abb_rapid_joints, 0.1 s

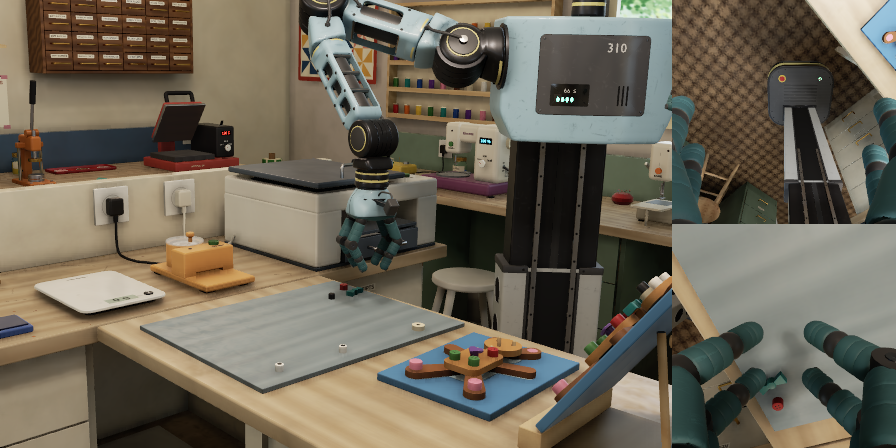R joints 30 116 -80 140 -115 43 -78, 206 -396 98, 1 0 -100, 43 -90 1, 25, tips 18 -21 131, 19 21 131, -19 21 131, -19 -21 131. L joints 110 39 -83 109 -69 103 -16, 396 112 399, 0 0 -100, 0 -100 0, 112, tips 19 66 131, 19 -66 131, -19 -66 131, -19 66 131. Torso joints 854. Base. Camera 1587 -415 455, -98 -3 -21, -3 100 2
T_ROB_R: MoveAbsJ [30.1,116.1,-79.9,140.4,-114.7,43.4,-77.8], vmax, fine, tool0;
T_ROB_R: g_MoveTo 25.4;
T_ROB_R: Set_thumb [18.4,-20.9,130.6];
T_ROB_R: Set_index [18.6,20.7,130.9];
T_ROB_R: Set_middle [-18.6,20.8,130.7];
T_ROB_R: Set_ring [-18.6,-21.0,130.8];
T_ROB_L: MoveAbsJ [109.6,39.2,-82.8,109.4,-68.6,102.9,-16.3], vmax, fine, tool0;
T_ROB_L: g_MoveTo 111.7;
T_ROB_L: Set_thumb [18.6,66.1,131.0];
T_ROB_L: Set_index [18.6,-66.1,131.0];
T_ROB_L: Set_middle [-18.6,-66.1,131.0];
T_ROB_L: Set_ring [-18.6,66.2,131.0];
Set_torso [853.6];
Set_base [0.0,0.0,0.0];

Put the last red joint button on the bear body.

T_ROB_R: MoveAbsJ [28.4,127.1,-94.5,141.6,-121.0,29.2,-73.8], vmax, fine, tool0;
T_ROB_R: g_MoveTo 25.1;
T_ROB_R: Set_index [18.6,20.8,130.9];
T_ROB_R: Set_middle [-18.6,20.9,130.6];
T_ROB_R: Set_ring [-18.6,-21.1,130.7];
T_ROB_L: MoveAbsJ [109.6,39.1,-82.8,109.3,-68.7,103.0,-16.4], vmax, fine, tool0;
